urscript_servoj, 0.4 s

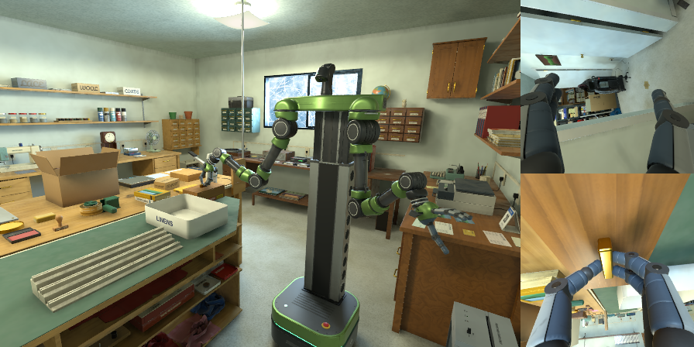R joints 83 22 99 17 -81 -163, 234 -764 110, 42 6 -91, -5 100 4, 9, tips 0 -14 143, 12 13 145, -12 13 145. L joints 56 0 133 0 -101 0, 368 636 197, 55 78 -31, -18 -25 -95, 126, tips 0 75 145, 12 -74 147, -12 -74 147. Torso joints 612. Base. Camera 1443 620 587, -78 -58 -22, -60 80 1
servoj([1.4552, 0.3852, 1.7341, 0.2883, -1.4060, -2.8489]) # right
rq_move(236) # right
set_thumb([0.000, -0.014, 0.143]) # right
set_index([0.012, 0.013, 0.145]) # right
set_middle([-0.012, 0.013, 0.145]) # right
servoj([0.9703, -0.0005, 2.3157, 0.0060, -1.7567, -0.0076]) # left
rq_move(0) # left
set_thumb([0.000, 0.075, 0.145]) # left
set_index([0.012, -0.074, 0.147]) # left
set_middle([-0.012, -0.074, 0.147]) # left
set_torso([0.612])
set_base([0.000, 0.000, 0.0000])

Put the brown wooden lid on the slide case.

servoj([1.4552, 0.3847, 1.7317, 0.2876, -1.4044, -2.8498]) # right
rq_move(229) # right
set_thumb([0.000, -0.016, 0.144]) # right
set_index([0.012, 0.015, 0.145]) # right
set_middle([-0.012, 0.016, 0.145]) # right
